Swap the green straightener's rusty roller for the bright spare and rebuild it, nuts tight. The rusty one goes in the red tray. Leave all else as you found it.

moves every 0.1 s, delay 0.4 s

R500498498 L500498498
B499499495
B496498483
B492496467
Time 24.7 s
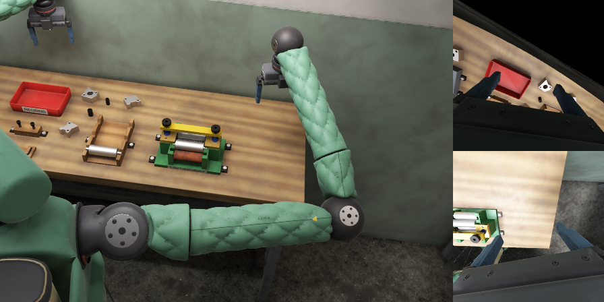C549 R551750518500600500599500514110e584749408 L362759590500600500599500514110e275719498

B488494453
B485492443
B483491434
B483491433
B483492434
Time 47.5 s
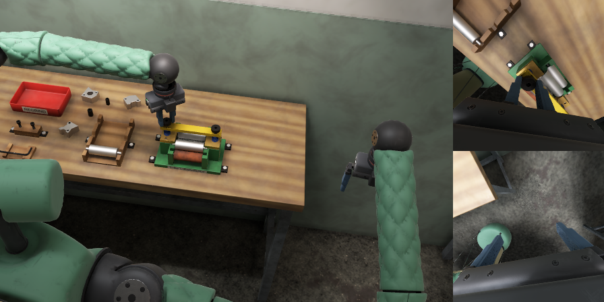C549 R604750430500600500597500474110e592748317 L466771510500600500583500556028e339712517

L498498499500502500500
L499499499500520500500
L499499499500541500500
L499499500500553500500e506518505
L499499500500556500500
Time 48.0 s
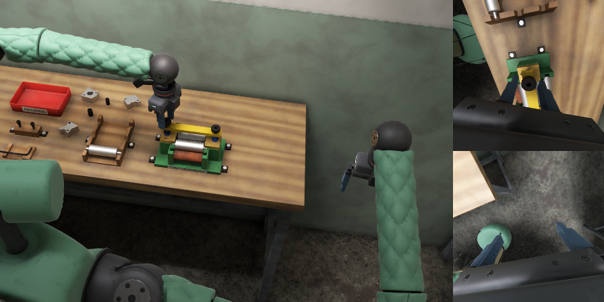C549 R604750430500600500597500474110e592749317 L465771510500600500551500586040e339707515

L499498499500557500500e505516504
L498499499500557500500
L498498499500557500500e506514503
L499499499500557500500
L499498499500556500500e506515503
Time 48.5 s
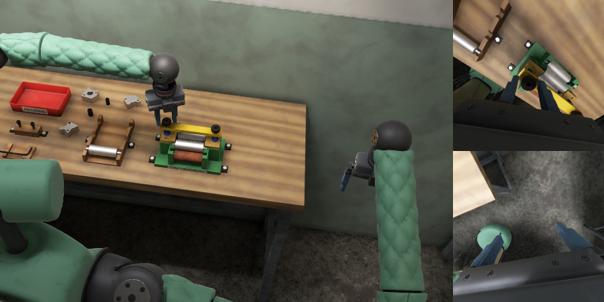C549 R604750430500600500597500474110e592748317 L466771510500600500598500522040e339713517

L499499500500556500500e507512502
L499499500500556500500
L499499499500557500500
L498499499500557500500e506513502
L498498499500557500500
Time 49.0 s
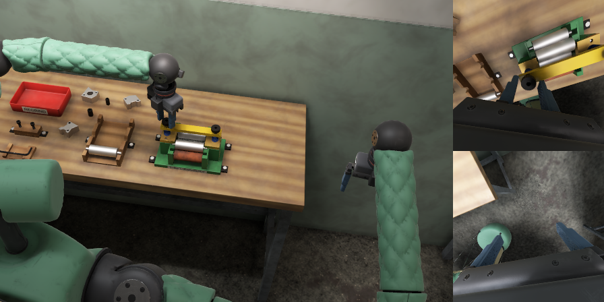C549 R604750430500600500597500474110e592748317 L465771510500600500567500426040e339720519

L499498499500556500500e505512502
L499499499500557500500
L499498499500556500500e507509501
L499499499500556500500
L499499500500556499500
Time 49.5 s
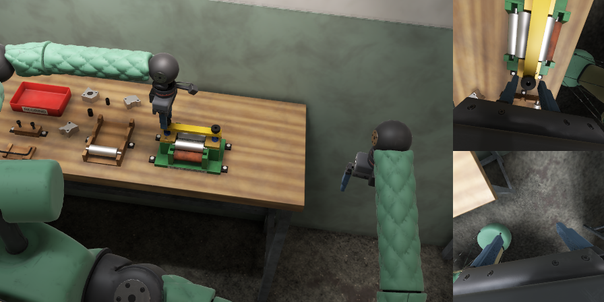C549 R604750430500600500597500474110e592749317 L465771510500600500469500405040e339726519

L498499500500556499500e505510501
L498498499500557500500
L499498499500555500500
L499499499500556500500e506510501
L499499499500555500500
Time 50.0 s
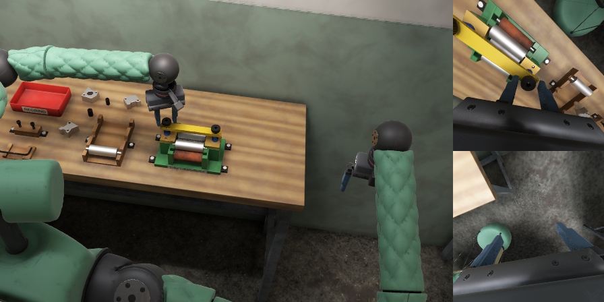C549 R604750430500600500597500474110e592749317 L466771510500600500402500480040e340731520

L499499499500556500477e507506500
L498499499500542499500
L498498499500519499500
hold
L499499499
